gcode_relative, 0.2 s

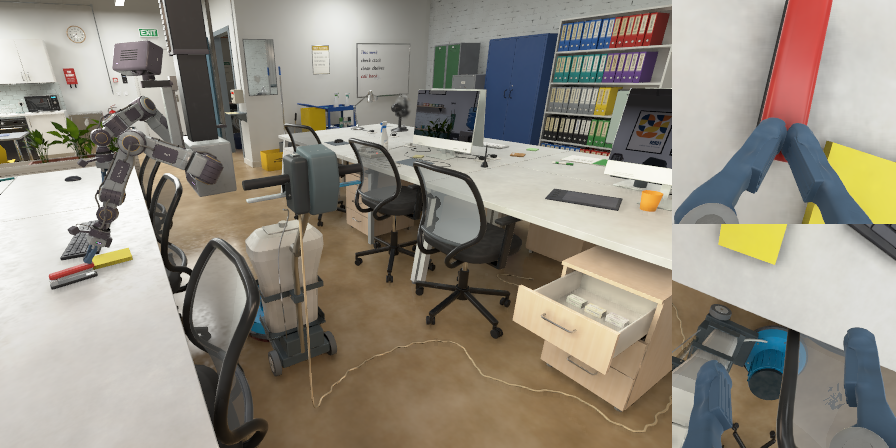R 367 -6 1033, 1 4 -100, 63 -78 -3, 72. L 496 184 817, 54 10 -84, 18 -98 0, 0. Base. Camera 293 1654 1407, -45 -81 -38, -87 50 -3

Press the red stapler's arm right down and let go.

T2 G91 G1 X-0.8 Y-0.1 Z-5.2
